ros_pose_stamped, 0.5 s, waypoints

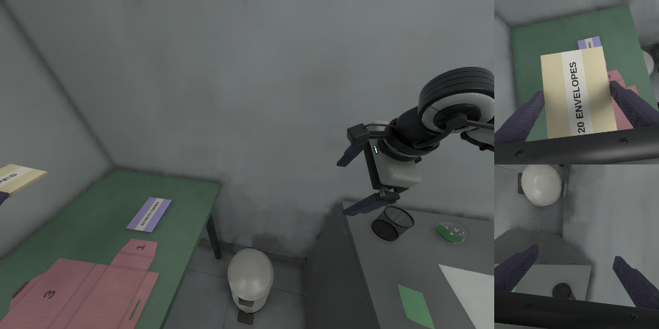R 447 -258 266, 32 1 -95, 93 -17 32, 128. L 355 509 350, 43 -10 -90, -24 -97 0, 111. Base. Head 0 40. Camera 155 0 583, 77 0 -64, 0 -100 0
right_pose: {position: {x: 0.4468, y: -0.2577, z: 0.2664}, orientation: {x: 0.753, y: 0.637, z: 0.127, w: 0.104}}
right_gripper: {position: 0.1280}
left_pose: {position: {x: 0.3553, y: 0.5089, z: 0.3495}, orientation: {x: 0.967, y: -0.116, z: 0.224, w: 0.027}}
left_gripper: {position: 0.1115}
base: {forward: 0.0000, left: 0.0000, turn_left: 0.000}
head: {pan: 0.000, tilt: 0.699}

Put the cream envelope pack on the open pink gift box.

right_pose: {position: {x: 0.4473, y: -0.2567, z: 0.2661}, orientation: {x: 0.754, y: 0.636, z: 0.128, w: 0.104}}
left_pose: {position: {x: 0.3544, y: 0.5098, z: 0.3492}, orientation: {x: 0.967, y: -0.116, z: 0.224, w: 0.027}}
left_gripper: {position: 0.1058}
base: {forward: -0.0036, left: -0.0002, turn_left: 0.239}
